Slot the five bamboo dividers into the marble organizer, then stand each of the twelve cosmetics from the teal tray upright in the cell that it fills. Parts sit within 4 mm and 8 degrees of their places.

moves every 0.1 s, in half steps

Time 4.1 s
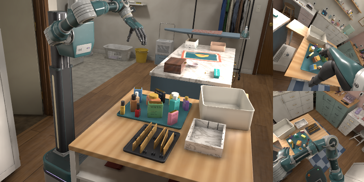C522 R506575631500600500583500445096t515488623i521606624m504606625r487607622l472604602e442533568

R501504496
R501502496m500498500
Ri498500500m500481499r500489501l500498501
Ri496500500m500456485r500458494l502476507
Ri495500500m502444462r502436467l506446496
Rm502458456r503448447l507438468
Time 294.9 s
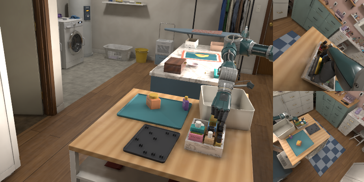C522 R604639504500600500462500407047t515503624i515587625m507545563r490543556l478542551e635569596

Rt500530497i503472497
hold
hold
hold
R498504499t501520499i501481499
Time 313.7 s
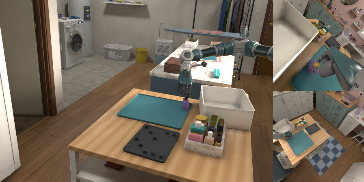C522 R576636574500600496488496401003t515533624i516560626m507543570r490540562l479540555e650573609

R501458493500502500500m500500497r500500497
R503440484m500500497r500501497l500500498
R507424461500506500500
R511418438500510500500m500500497r500501497l500500498
R519418413500514500500
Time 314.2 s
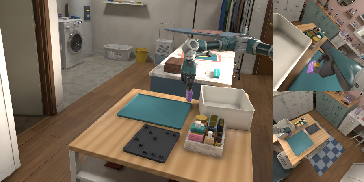C522 R578619565499600496483496402003t515533624i515560626m507544566r490541558l479540552e653569610

R522422398501518498500m500500497r500501498l500501499
R521436389501520498500
R523454388500520500500
R523474388500518500500m500501499r499501499l500501499
R523488388498518499500
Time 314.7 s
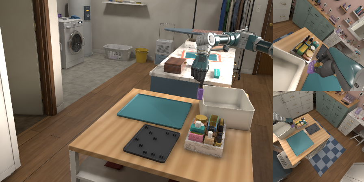C522 R585606537499600497467497406004t515533624i515560626m507544563r490542556l478541551e651563609

R523498388498520499500
R523500388500520500500
R523500388500520500500e502494501
R523500388500520500500
R523504388500520500500
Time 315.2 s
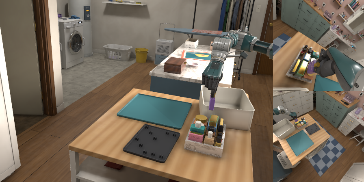C522 R592606509499600496450496413004t515533624i515560626m507545563r490542556l478542551e640563600

R523514390500518500500
R520526403499516502500
R517534422499512502500
R509530450500508500500
R504522474500504500500
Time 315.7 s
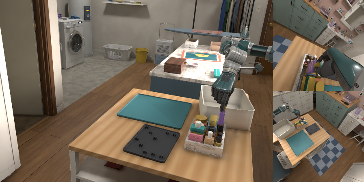C522 R596613490499600496441496420004t515533624i515560626m507545563r490542556l478542551e627569587

R499510489
hold
hold
hold
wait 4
R500504497502498501500
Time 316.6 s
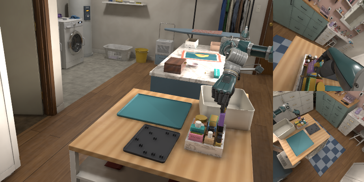C522 R596613489499600496441496420004t515533624i515560626m507545563r490542556l478542551e627570586

R503510497503494500500
R503518497
R498526496
R498540496
R497552497
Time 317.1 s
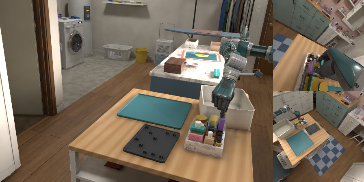C522 R597620489499600497443497418004t515533624i515560626m507545563r490542556l478542551e626570586

R498548496
R497534497
R498516496
hold
hold
R497502497
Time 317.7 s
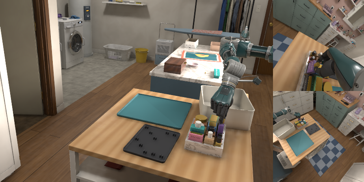C522 R597626489499600497443497418004t515533624i515560626m507545563r490542556l478542551e626570586

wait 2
R497504497
R497510497499498502500
R497512497
R497512497
R498512496
